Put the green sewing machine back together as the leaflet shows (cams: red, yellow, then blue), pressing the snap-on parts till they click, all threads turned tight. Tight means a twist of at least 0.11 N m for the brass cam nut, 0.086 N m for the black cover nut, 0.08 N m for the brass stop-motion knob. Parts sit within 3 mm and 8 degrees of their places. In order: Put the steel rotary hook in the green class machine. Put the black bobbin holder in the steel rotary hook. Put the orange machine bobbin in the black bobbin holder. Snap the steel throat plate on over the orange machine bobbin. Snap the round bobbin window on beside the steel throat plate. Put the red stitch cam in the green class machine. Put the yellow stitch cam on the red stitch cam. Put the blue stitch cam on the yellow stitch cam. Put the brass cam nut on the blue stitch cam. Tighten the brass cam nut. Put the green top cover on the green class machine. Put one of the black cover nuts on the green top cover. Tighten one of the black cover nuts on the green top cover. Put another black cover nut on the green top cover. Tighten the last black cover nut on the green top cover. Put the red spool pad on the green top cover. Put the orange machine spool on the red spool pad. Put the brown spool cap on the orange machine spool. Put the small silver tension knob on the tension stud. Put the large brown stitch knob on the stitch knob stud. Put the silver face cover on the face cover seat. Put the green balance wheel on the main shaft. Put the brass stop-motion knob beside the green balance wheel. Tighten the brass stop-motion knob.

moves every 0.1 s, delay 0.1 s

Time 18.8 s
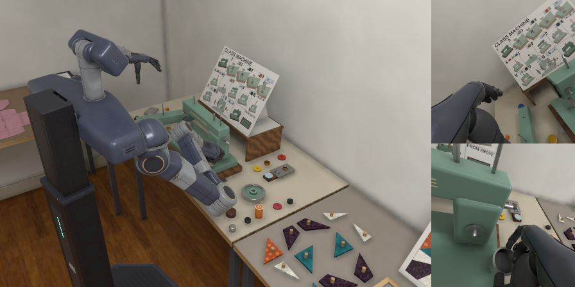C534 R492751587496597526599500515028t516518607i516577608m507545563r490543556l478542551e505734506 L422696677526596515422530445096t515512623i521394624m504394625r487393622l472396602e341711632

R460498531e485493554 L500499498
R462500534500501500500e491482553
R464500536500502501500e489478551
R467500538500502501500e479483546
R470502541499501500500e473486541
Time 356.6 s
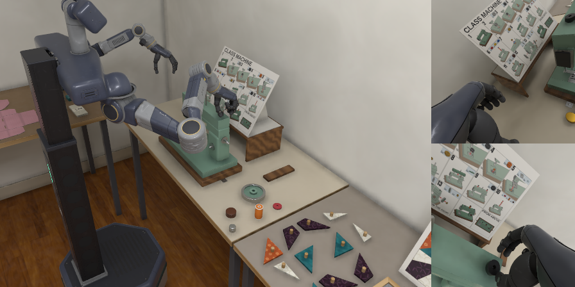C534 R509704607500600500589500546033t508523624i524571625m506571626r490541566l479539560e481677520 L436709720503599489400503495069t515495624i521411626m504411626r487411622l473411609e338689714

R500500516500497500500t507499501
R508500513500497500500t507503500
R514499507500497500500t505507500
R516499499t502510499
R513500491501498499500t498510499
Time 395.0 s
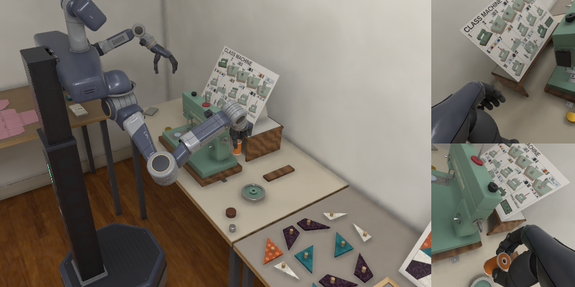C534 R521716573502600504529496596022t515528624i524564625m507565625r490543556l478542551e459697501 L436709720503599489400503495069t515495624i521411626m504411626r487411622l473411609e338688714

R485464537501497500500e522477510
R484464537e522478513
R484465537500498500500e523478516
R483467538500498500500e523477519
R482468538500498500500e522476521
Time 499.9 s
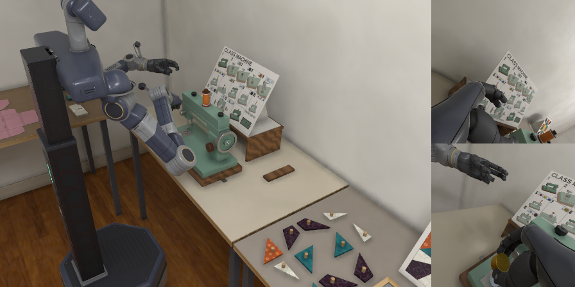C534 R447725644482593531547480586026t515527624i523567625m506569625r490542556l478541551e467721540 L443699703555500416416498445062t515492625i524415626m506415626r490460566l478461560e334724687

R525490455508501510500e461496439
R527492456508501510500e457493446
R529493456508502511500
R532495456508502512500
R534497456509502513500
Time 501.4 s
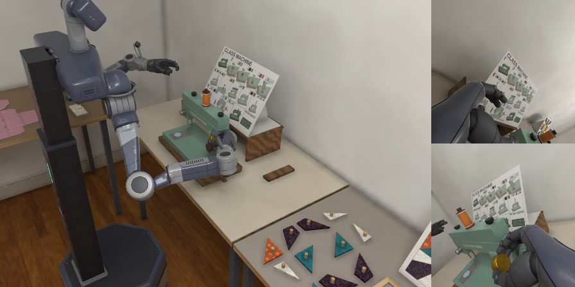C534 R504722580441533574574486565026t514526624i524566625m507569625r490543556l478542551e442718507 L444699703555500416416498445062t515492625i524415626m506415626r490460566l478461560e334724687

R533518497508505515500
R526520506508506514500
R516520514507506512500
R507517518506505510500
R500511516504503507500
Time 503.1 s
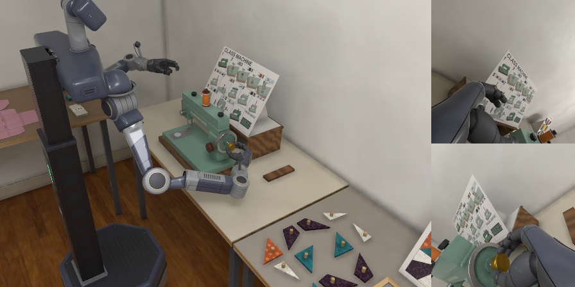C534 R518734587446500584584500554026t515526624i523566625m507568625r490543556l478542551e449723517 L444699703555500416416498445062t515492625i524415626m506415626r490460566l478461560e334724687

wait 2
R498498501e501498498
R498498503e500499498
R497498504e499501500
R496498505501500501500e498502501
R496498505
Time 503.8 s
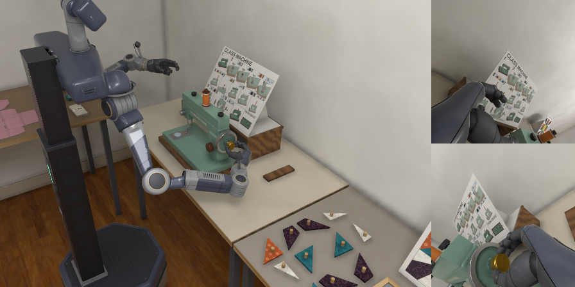C534 R517734589446500584584500554026t515526624i523566625m507568625r490543556l478542551e449723517 L444699703555500416416498445062t515492625i524415626m506415626r490460566l478461560e334724687

R497499504
R497499503
hold
hold
R498499501487500519500
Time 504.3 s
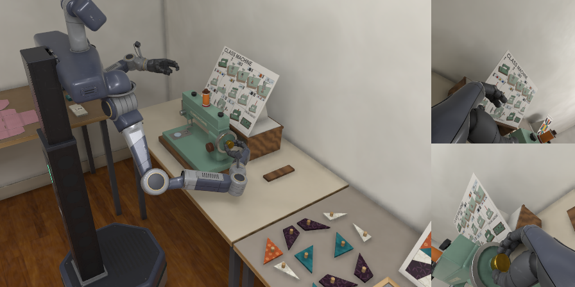C534 R517734590446499584584500554026t515526624i523566624m507568625r490543556l478542551e448724517 L444699703555500416416498445062t515492625i524415626m506415626r490460566l478461560e334724687

R498499501475499539500e509470471
R498499500471499545500
R498499500470499546500e533450479
R497499500470499546500t501517496i500493499m499488496
R497499500472499542500e541453505
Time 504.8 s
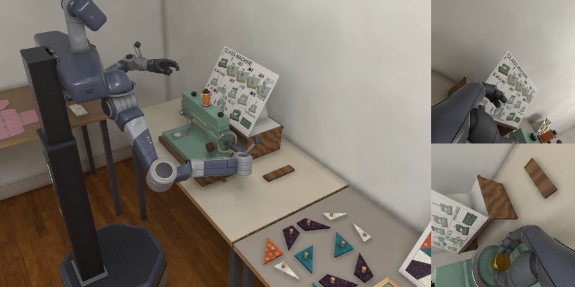C534 R517734590446499584547582531026t516527624i524567625m507569625r490543556l478542551e460703506 L444699703555500416416498445062t515492625i524415626m506415626r490460566l478461560e334724687

R498499499483500526500
R499498498494500509500
R499498496499499502500
R500498496t499516495
R500499496
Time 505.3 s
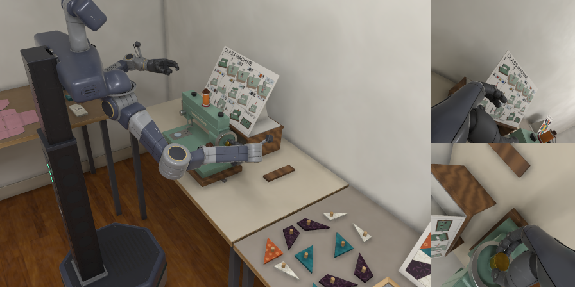C534 R517734590446500584526595517026t517527624i525567625m506569625r490543556l478542551e467695508 L444699703555500416416498445062t515492625i524415626m506415626r490460566l478461560e334724687

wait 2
R499499498
R498499499t498512497i499494499m500491497
Rt499504499i500498500m500497499
Rt500499500i500501500m500501500
Rt500498500i500502500m500502500
R498499499t500497500i500503500m500503500
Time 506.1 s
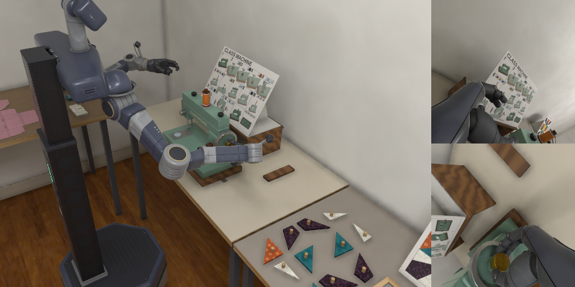C534 R517734590446500584526595517028t517526624i525568626m506570625r490543556l478542551e467695508 L444699703555500416416498445062t515492625i524415626m506415626r490460566l478461560e334724687

Rt500496500i500504500m500504500
Rt499494500i499506500m500506500r500498503l500499501
Rm500503500r500499503l501498506
Rr500498507
Rm500499500l500499503
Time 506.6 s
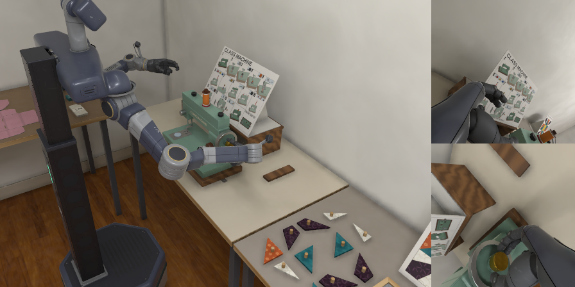C534 R517734590446499584526595518042t516519624i524576626m506576625r490542559l478540555e467695508 L444699703555500416416498445062t515492625i524415626m506415626r490460566l478461560e334724687

R501500501t499499500r500500504l500500502
R508506505501500499500i500499500r500500502l500500502
R515513509501500498500r500500502
R514518509501500498500
R508520505501500497500t500504500l501500501e507506513
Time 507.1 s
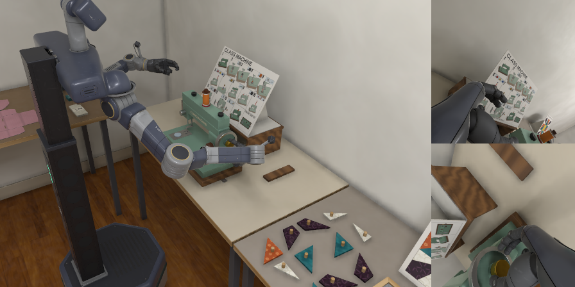C534 R520737592446499584527594519046t515514625i524575626m506575625r490541565l478539558e470697512 L443699703555500416416498445062t515492625i524415626m506415626r490460566l478461560e334724687

R498520499501500497500t498507499r500500501
R490517494501500497500t494508499
R483509490501500497500t490506499
R481498489501500497500t489500500
R484487491501500497500t493495501
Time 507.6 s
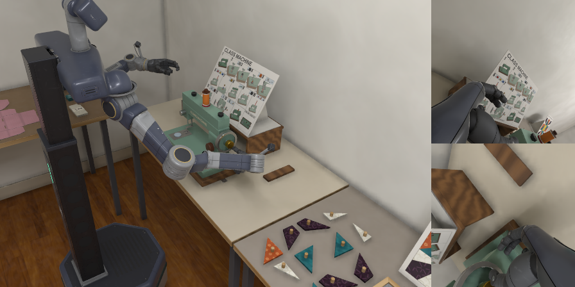C534 R519746591446500584531593521034t516526623i524575626m506575625r490541566l479539559e466701511 L444699703555500416416498445062t515492625i524415626m506415626r490460566l478461560e334724687

R490480495502500497500t496493501
R499479501502500497500t500491501e500491494
R507482506501500498500t503492501e508490501
R513490509501500498500t506495501
R516499510501500498500t507499501
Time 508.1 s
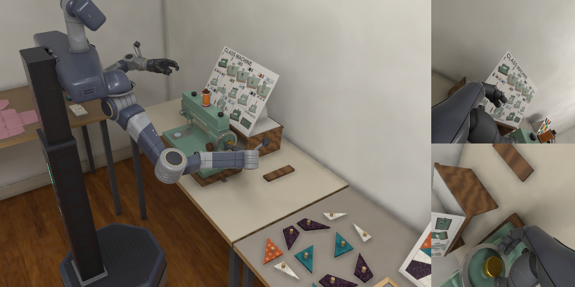C534 R517737590446500584536591523043t508517624i524575626m506575625r490541566l479539559e465699508 L443699703555500416416498445062t515492625i524415626m506415626r490460566l478461560e334724687

R514509509502500498500t507503500
R509517507502500498500t505507500
R501520501501500498500t501509499
R492519496501500497500t497510499
R485512491501500497500t493507499
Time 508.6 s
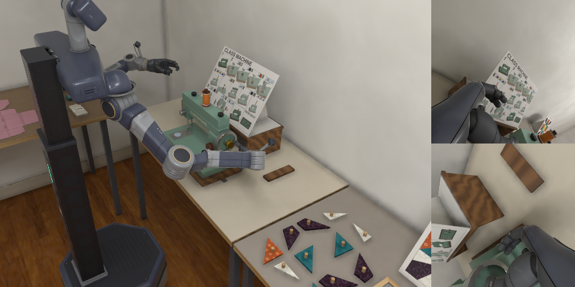C534 R524742594446499584539588526046t523514625i524575626m506575625r490541566l479539559e469701515 L444699703555500416416498445062t515492625i524415626m506415626r490460566l478461560e334724687

R480502488501500497500t490502500e484504485
R482490490501500497500t491497501e486498484
R487482494502499498500t493491501e490496487
R496478499502500498500t498488502e497495493
R505480505502500497500t502488502e504494500
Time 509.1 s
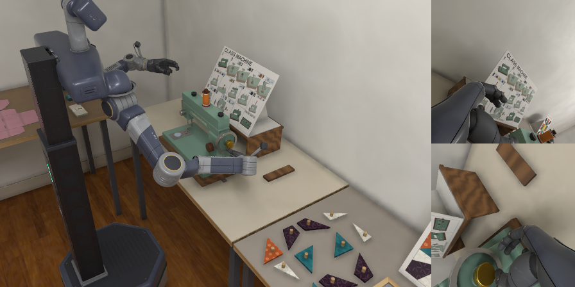C534 R516742589446500584543586528033t510527623i524575626m506575625r490541566l479539559e462703508 L444699703554500416416498446062t515492625i524415626m506415626r490460566l478461560e334724687

R512487510t506492501
R516498511501500498500t507497501
R515508510501500498500t506501500
R510516507501500498500t505505500
R502519502501500498500t501509500
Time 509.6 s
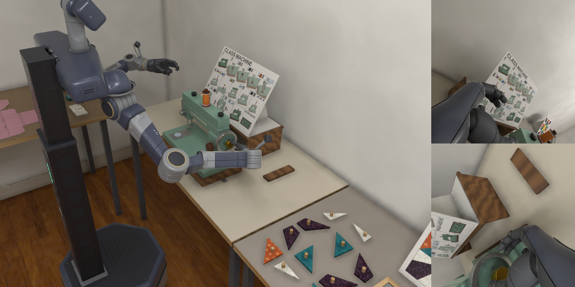C534 R523737594445500584546583530051t516509625i524575626m506575625r490541566l479539559e466702512 L444699703555500416416498445062t515492625i524415626m506415626r490460566l478461560e334724687

R494519497501500497500t497510499
R486513492501500497500t493508499
R480506489501500497500t490504500e483506486
R481493489502500497500t489497501
R484483492502499497500t492492501
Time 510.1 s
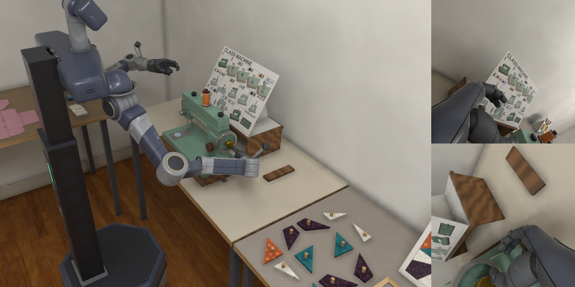C534 R521745592446500584550581531032t519528623i524575626m506575625r490541566l479539559e463706511 L444699703555500416416498445062t515492625i524415626m506415626r490460566l478461560e334724687

R493478498502500497500t496487502
R503479503502500498500t501487502
R511486509501500498500t506491501
R515496512501500498500t507496501
R515506510501500498500t506500500
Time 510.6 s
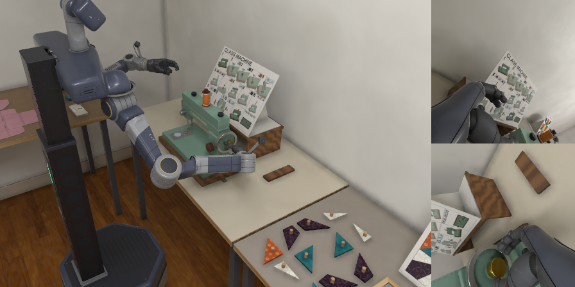C534 R519736592446500584553577534046t509514624i524575626m506575625r490541566l479539559e461705508 L443699703555500416416498445062t515492625i524415626m506415626r490460566l478461560e334724687

R512514507501500498500t505505500
R504519503501500498500t501508500e504506510
R496521498501500498500t497510499e497508504
R488515493501500497500t492509499e489509496
R481508489501500497500t491505500e483509489
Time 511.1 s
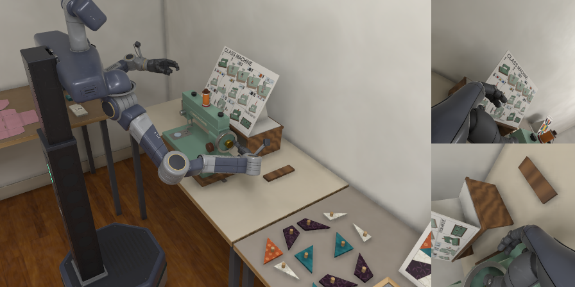C534 R524742595446499584556575536044t527516624i524575626m506575625r490541566l479539559e465707514 L444699703555500416416498445062t515492625i524415626m506415626r490460566l478461560e334724687

R480495488502500497500t488498500e482505486
R482486491502499497500t489491501
R489480495502499497500t487482503
R496478498502499497500t488472505
R503480502503499497500t491462506
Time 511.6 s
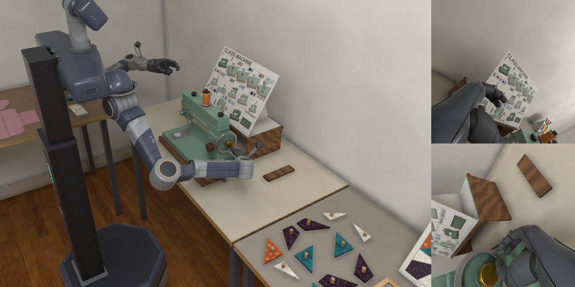C534 R519740592446501584559572537015t516545618i524575626m506575625r490541566l479539559e457709508 L444699704555500416416498445062t515492625i524415626m506415626r490460566l478461560e334724687

R509483505503499497500t496454507
R511492507503499497500t498450506
R510499506503500497500t506448504
R501508506502499498500t512453502
R494512503502499499500t518459500e501505506
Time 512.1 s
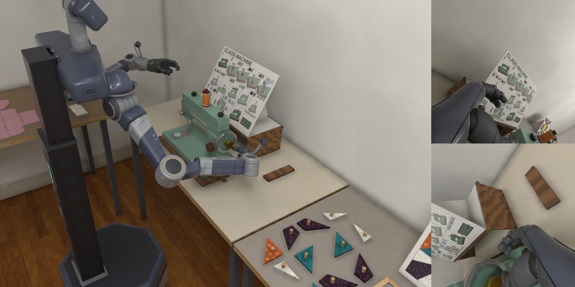C534 R525739594446501584563567539033t499527621i524575626m506575625r490541566l479539559e462708513 L444698703554500416416498446062t515492625i524415626m506415626r490460566l478461560e334724687

R485509499502499499500t519466499
R478503496502499499500t517472498
R474492494502499498500t512475497
R475482495502499497500t506476498
R481475499502498497500t503473499
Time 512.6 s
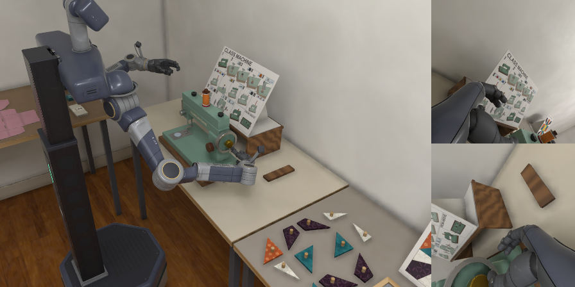C534 R522744592447500585565564541036t523524624i524575626m506575625r490541566l479539559e458712512 L445699703555500416416498445062t515492625i524415626m506415626r490460566l478461560e334724687

R488472503502498497500t502469501
R498481512501498497500t500484499e508494501
R513491512501500498500t494509501e515493507
R518502511502500498500t493517502
R516510508502500498500t494516501
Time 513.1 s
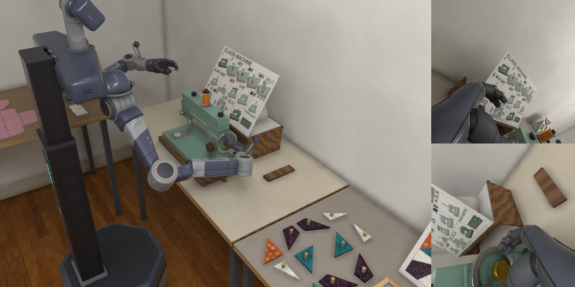C534 R520734594445500584568559544059t523501623i524575626m506575625r490541566l479539559e458710510 L443699703555500416416498445062t515492625i524415626m506415626r490460566l478461560e334724687

R507515504501500498500t495510500
R499518500501501498500t493509499
R490517495501500497500t490507499
R484514491501500497500t488508500
R480507489500500497500t482507500e481507488
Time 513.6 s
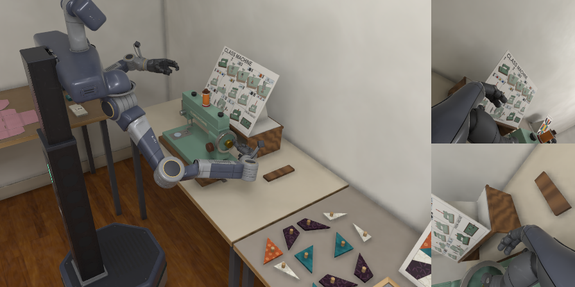C534 R524740595446499584570555545042t534518623i524575626m506575625r490541566l479539559e459714515 L443699703555500416416498445062t515492625i524415626m506415626r490460566l478461560e334724687

R479499488500499496500t477500501
R482491491501498496500t472494502
R488487494502498496500t469485503
R496486499502498496500t468477504
R504490503502498496500t469470503
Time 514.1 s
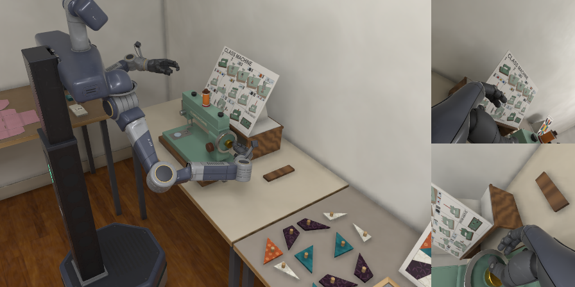C534 R521735594447500585572552545018t527542619i524575626m506575625r490541566l479539559e455713510 L444699704555500416416498445062t515492625i524415626m506415626r490460566l478461560e334724687

R508498506502498496500t468466501
R508506506502499497500t473465499
R503507503t476467497
R497506500t479471496
Rt480474495
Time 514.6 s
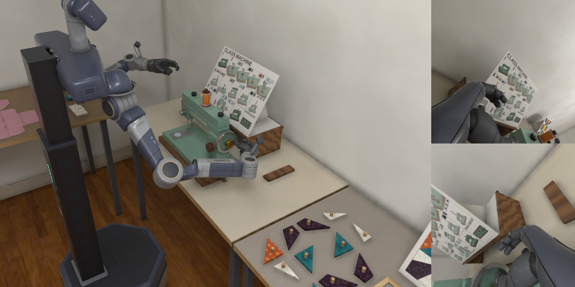C534 R527734597447499585574548547040t512521624i524575626m506575625r490541566l479539559e460713515 L444699703555500416416498445062t515492625i524415626m506415626r490460566l478461560e334724687

Rt479477494
Rt480478494
R491506497500498498500
R492514497501498497500t481479495
R491520496501498496500t482481496e497506504
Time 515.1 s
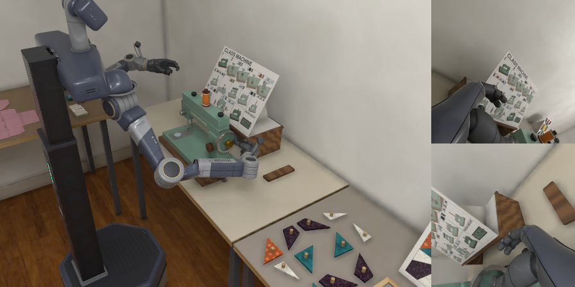C534 R527735597447499585574548547042t513518624i524575626m506575625r490541566l479539559e460713515 L444699703555500416416498445062t515492625i524415626m506415626r490460566l478461560e334724687

R484521493501499496500t483484496
R477518488501498496500t480487496
R471511485501498495500t475487497
R469501483t471484498
R472488485501497494500t468478500
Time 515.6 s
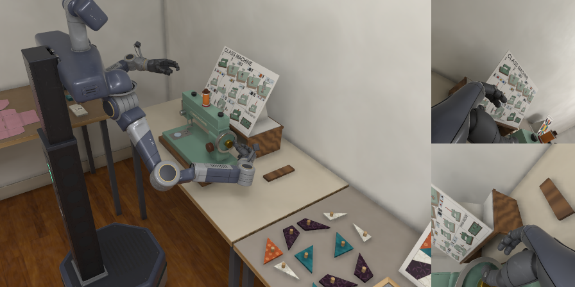C534 R523740595448498585576545547034t537526622i524575626m506575625r490541566l479539559e455717514 L444699704555500416416498445062t515492625i524415626m506415626r490460566l478461560e334724687

R478483488502496494500t469470502e487500490
R483490492t472465504e494499496
R491499502t486494501i500492499m500493500e498502502
Rt504507502i500487500m500488500
Rt506509502i500499500m500501500
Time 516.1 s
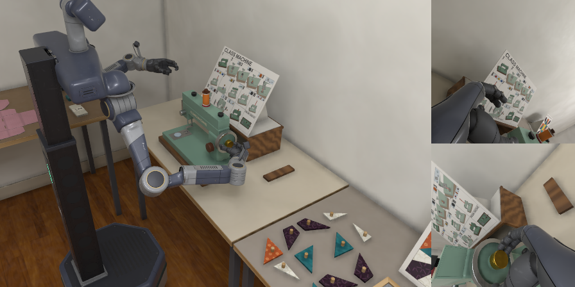C534 R515734590446500584577540549047t509510623i524572626m506573626r490541566l479539559e449717510 L443698702554500416416498446062t515492625i524415626m506415626r490460566l478461560e334724687

Rt505508501m500504500
Rt502510500
Rt501511500
Rt500512500
Rt501504499i499495499m500496499
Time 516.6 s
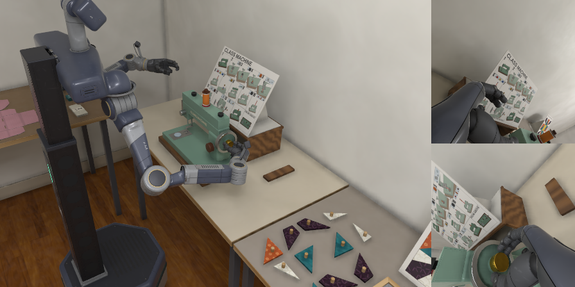C534 R516734591446500584577540550035t515523624i524573626m506574626r490541566l479539559e449717510 L443698703555500416416498446062t515492625i524415626m506415626r490460566l478461560e334724687

Rt501512496i499489498m500490497r500500498l500500498
Rt502523492i498485497m499486496r500500497
Rt503528490i498485496m499487496l501500497
Rt503528490i498487496r500500497
R500500500496500507500t503530489i498485496m500488496r500500497l501501498
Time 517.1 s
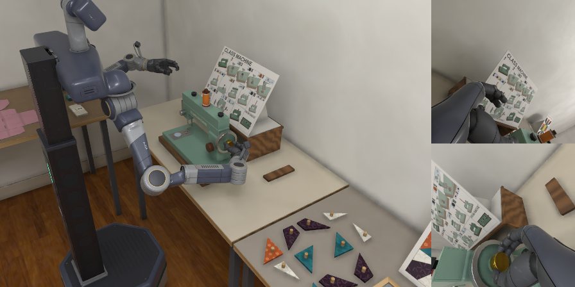C534 R516734591446500584577540550026t515527624i523567625m506568624r490541563l479539557e450717510 L444699703555500416416498445062t515492625i524415626m506415626r490460566l478461560e334724687

R500500500484500525500l500500498
R500500500475500539500r500500497l500500498e532455486
R499500500471500544500
R499500499475500538500r500501497l500501498
R499500499486500520500
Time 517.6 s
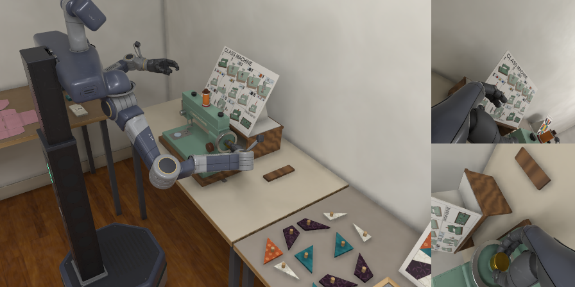C534 R516734591446499584544585529025t515527624i523567625m506567624r490540560l479540554e461701506 L444699703555500416416498445062t515492625i524415626m506415626r490460566l478461560e334724687

hold
R499500499r500501498l500501498
hold
R499500499500500500500t502518495i499491498m500493498l500500499
R499501499500500501500t500503500i500498500m500499500r500500501l500499501
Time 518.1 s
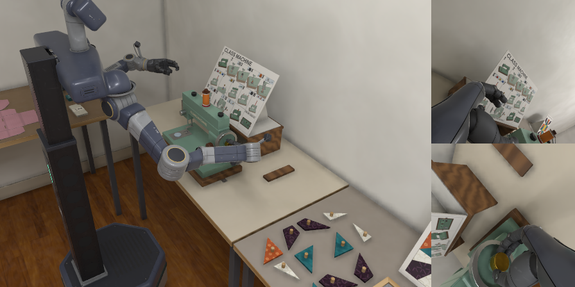C534 R516734591446500584528594518025t514527624i523567625m506567624r490542557l478541551e466696508 L443699703555500416416498445062t515492625i524415626m506415626r490460566l478461560e334724687

Rt500499500i500501500m500501500r500499501
Rt500498500i500503500m500503500
R499500500505499492500t500498500i500504500m500504500
R499500500516499474500t500496500i500505500m500505500r500500502l501500502e477523493
R499499500526500461500m500502501r500498503
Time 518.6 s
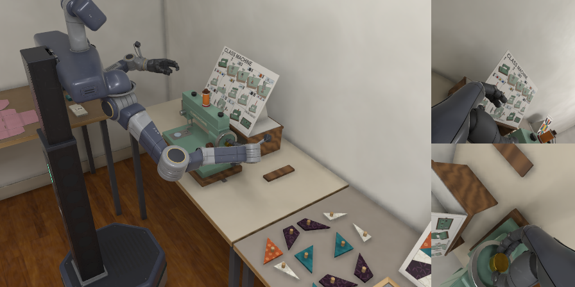C534 R516735591446500584532593520032t515523625i524570626m506570625r490541558l478540552e465698508 L444699703555500416416498445062t515492625i524415626m506415626r490460566l478461560e334724687

R499498499529500456500t500497500r500499506l501499505e461549507
R503498501524501462500t500497500i500503500m500502500
R512496506513501479500t501498500l500499504
R519496511r500500502e518497512
R520501512t501502500m500501500r500500502l500500502
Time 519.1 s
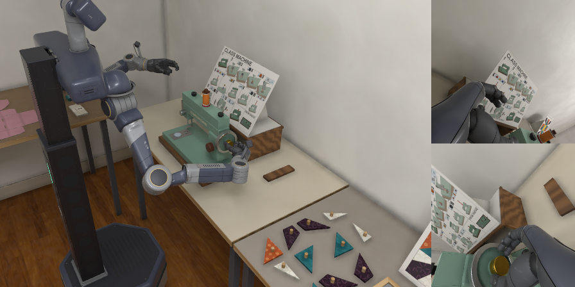C534 R519733593445500584577540550046t515514625i524575626m506574625r490540564l479539558e455715512 L443699703555500416416498445062t515492625i524415626m506415626r490460566l478461560e334724687

R516509510t500507499
R510517506t497511499
R502521501t493512499
R491520495t490510499
R484516490t487510499
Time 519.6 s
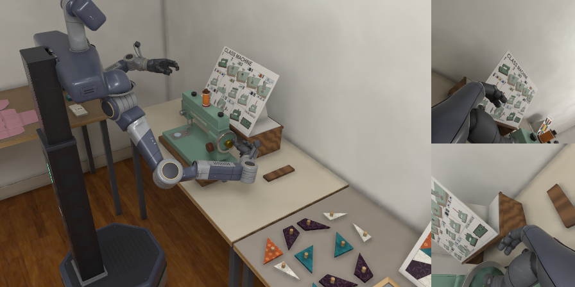C534 R526737597446499584577540550047t529513624i524575626m506575625r490540566l478539559e460715517 L444699703555500416416498445062t515492625i524415626m506415626r490460566l478461560e334724687

R480509488t481507500e483506489
R481501488t475501501
R484493490t470493502
R490488494t467485503
R499488499t467477504
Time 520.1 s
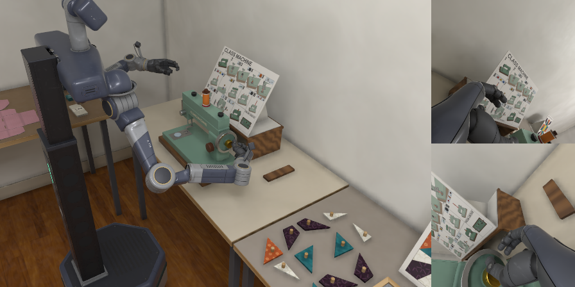C534 R520737594447500585577541548021t534539619i524575626m506575625r490540566l478539559e453717512 L444699704555500416416498445062t515492625i524415626m506415626r490460566l478461560e334724687

R505493504t470472503
R510502507t470470501
R510511507t473470499
R504520504t476475497
R496525499t476481495e502504507
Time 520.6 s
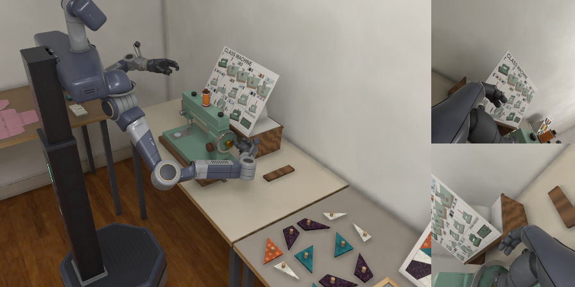C534 R526733596447499585577540549040t515520624i524575626m506575625r490540566l478539559e459715516 L443699703555500416416498445062t515492625i524415626m506415626r490460566l478461560e334724687

R487525494e493506500
R479521489t467490494
R471515485t464490496
R468507483t460487496
R471494486t457479497
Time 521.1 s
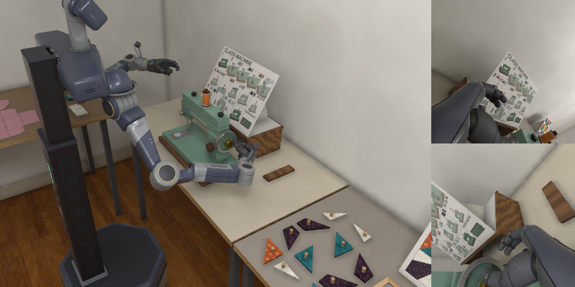C534 R523738594448498586577542547037t536524623i524575626m506575625r490540566l478539559e455717514 L444699704555500416416498445062t515492625i524415626m506415626r490460566l478461560e334724687

R477487490t457469499e487500489
R482494496t459462498
R493498503t492486498i500493500m500494500
Rt515495502i500487500m500489500
Rt518499504i500487500m500488500
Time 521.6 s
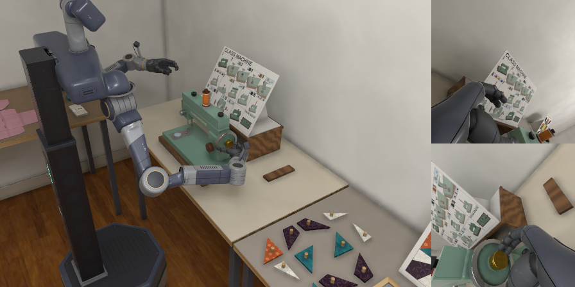C534 R515734590446500584577541549059t496500620i524574626m506574625r490540566l478539559e449717510 L443698702554500416416498446062t515492625i524415626m506415626r490460566l478461560e334724687

Rt511503502i500500499m500501499
R497499499t505513501i499499498m500501498r500501499l500500499
Rt502525500i498495497m500496497r500500497l501500497
Rt502535496i498485496m500486495
Rt502527496r500500497l501501497
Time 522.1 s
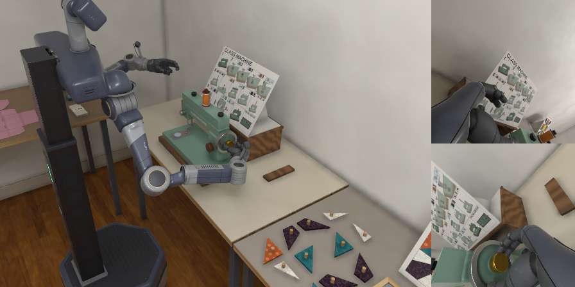C534 R516735591446500584577540549042t515511625i523567625m506568624r490540565l479539558e449717510 L444698703555500416416498445062t515492625i524415626m506415626r490460566l478461560e334724687

Rt502523493i498478495m499481495r500500497l501500498
Rt502523493m499481495l500500498
R497499498496500507500i497479494r500500497l500500498
R497498499485499525500t502525492l500500498
R496498499475499539500i496482493r500501497l500501498e533455486
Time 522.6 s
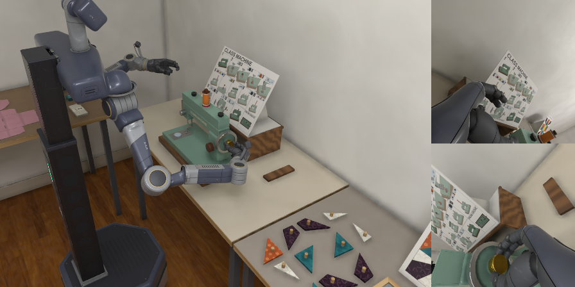C534 R517735591446500584573550546025t515521624i525562626m507562625r490540560l479540554e452713508 L444699703555500416416498445062t515492625i524415626m506415626r490460566l478461560e334724687

R496497499471499544500e542447494
R497497499475499538500e539457506
R497497499487500521500t507525493m498482492r499501499l500501498
R497496499496500507500t509525493
Rt511526493r500501499
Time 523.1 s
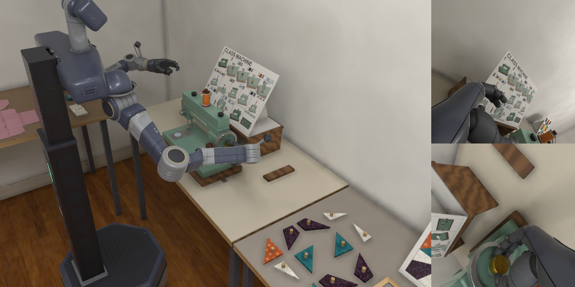C534 R517735592446501584530594518024t510522624i526560625m507563626r490541557l479541552e466697507 L444699703555500416416498445062t515492625i524415626m506415626r490460566l478461560e334724687

hold
Rt507515497i497490497m500489496
Rt501502500i499498500m500498500
Rt500499500i500501500m500501500
Rt500497500i500502500m500502500
Rt500496500i500502499m500502499
